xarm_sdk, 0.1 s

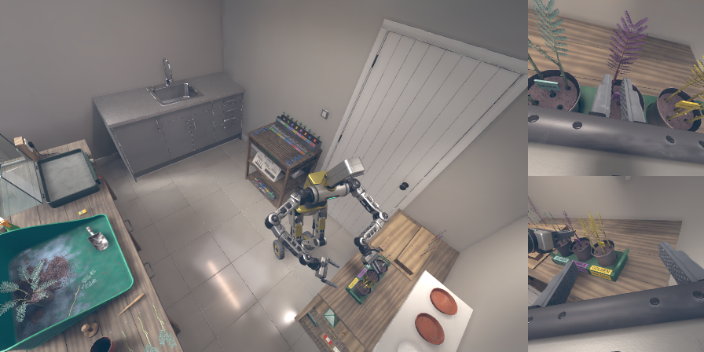R 568 -209 187, 61 75 -26, 77 -63 0, 110. L 606 124 99, 86 27 -44, 30 -95 0, 13. Base. Camera 805 -892 1475, -62 30 -73, 33 94 11
right.set_servo_cartesian([568.0, -209.4, 186.9, -179.5, -75.0, 50.1])
right.set_gripper_position(850)
left.set_servo_cartesian([605.8, 123.6, 98.7, -179.9, -63.8, 17.3])
left.set_gripper_position(102)
base.move(0.0, 0.0, 0.0)

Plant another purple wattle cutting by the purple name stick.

right.set_servo_cartesian([567.9, -209.3, 186.8, -179.5, -75.0, 50.1])
left.set_servo_cartesian([570.2, 116.4, 116.7, -179.9, -63.8, 17.8])
